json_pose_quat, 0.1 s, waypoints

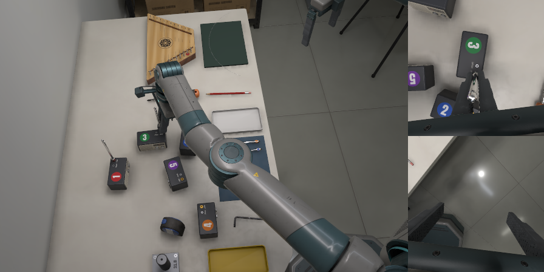R 721 -334 213, 0 0 -100, 0 -100 0, 128. L 851 274 72, 6 22 -97, 96 -28 0, 9. Camera 228 550 1126, 41 -30 -86, -64 -77 -4
{"right": {"position": [0.721, -0.334, 0.213], "rotation": [0.000, 1.000, 0.000, -0.001], "gripper": 0.128}, "left": {"position": [0.851, 0.274, 0.072], "rotation": [0.070, -0.793, -0.598, -0.092], "gripper": 0.009}}

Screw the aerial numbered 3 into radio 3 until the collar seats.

{"right": {"position": [0.721, -0.334, 0.212]}, "left": {"position": [0.850, 0.275, 0.068], "rotation": [0.064, -0.838, -0.533, -0.097], "gripper": 0.000}}
